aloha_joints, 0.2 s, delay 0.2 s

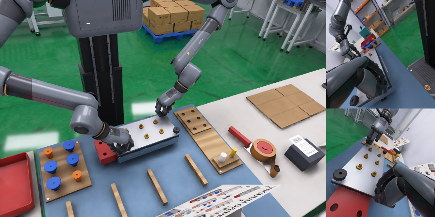R joints 32 57 -71 113 63 -35 -20, 421 -79 104, -1 1 -100, 21 98 0, 19, tips 16 28 123, 25 62 125, 6 64 124, -14 43 56. L joints 32 81 -87 130 69 -21 -37, 306 177 103, 1 0 -100, -5 100 0, 18, tips 18 -29 123, 25 -64 125, 6 -63 125, -14 -43 56. Torso joints 859. Base. Camera 937 -230 821, -62 39 -68, 46 88 9
[0.565, 1.412, -1.514, 2.260, 1.200, -0.360, -0.647, 0.19, 0.018, -0.029, 0.123, 0.025, -0.064, 0.125, 0.006, -0.063, 0.125, -0.014, -0.043, 0.056, 0.554, 0.989, -1.243, 1.973, 1.093, -0.614, -0.346, 0.19, 0.016, 0.028, 0.123, 0.025, 0.062, 0.125, 0.006, 0.064, 0.124, -0.014, 0.043, 0.056, 0.859, 0.000, 0.000, 0.000]

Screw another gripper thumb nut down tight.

[0.795, 1.257, -1.531, 2.107, 1.755, -0.821, -1.518, 0.04, 0.020, -0.048, 0.117, 0.024, -0.054, 0.122, 0.006, -0.054, 0.121, -0.013, -0.043, 0.056, 0.110, 0.768, -0.971, 2.012, 0.204, -0.819, 0.516, 0.04, 0.021, 0.049, 0.117, 0.024, 0.052, 0.122, 0.006, 0.057, 0.121, -0.013, 0.043, 0.057, 0.859, 0.000, 0.000, 0.000]
